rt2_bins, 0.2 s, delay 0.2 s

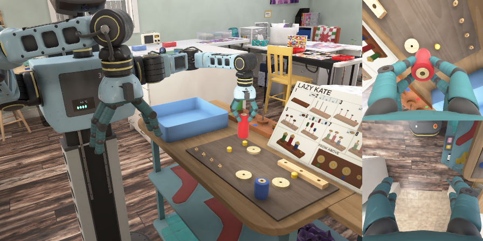R 508 -43 1154, 0 0 -100, 0 100 0, 112, tips 19 -66 131, 19 66 131, -19 66 131, -19 -66 131. L 249 543 974, 1 -1 -100, -61 -79 0, 22, tips 19 19 130, 19 -19 130, -19 -19 130, -19 20 130. Base. Camera 1049 -229 1408, -80 48 -37, 53 85 -5

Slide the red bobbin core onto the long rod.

0 128 128 128 128 128 128 0 128 128 128 128 128 128 128 128 128 128 128 128 105 155 141 128 128 128 239 128 128 128 128 128 128 128 128 128 128 128 128 128 128 128
